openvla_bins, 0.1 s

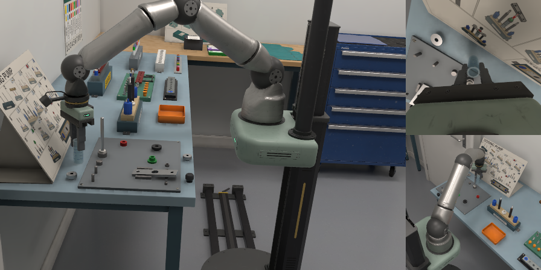R -361 27 1345, -7 93 37, -67 -32 67, 27. Base. Camera 598, 7 -93 -37

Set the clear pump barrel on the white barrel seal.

128 125 127 128 128 128 1 128 128 128
